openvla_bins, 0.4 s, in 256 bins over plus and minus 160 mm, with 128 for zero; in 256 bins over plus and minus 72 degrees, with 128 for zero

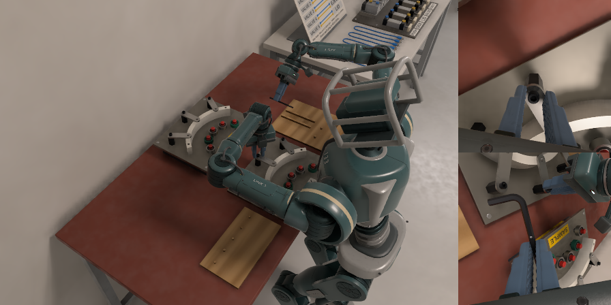R 187 -210 1626, -40 91 15, -45 -5 -89, 6. L 111 4 1591, 3 68 73, 96 -21 16, 21. Base. Camera 1239, -3 -68 -74

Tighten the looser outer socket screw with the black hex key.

107 150 109 128 128 128 0 125 107 97 135 127 118 49 128 128 128
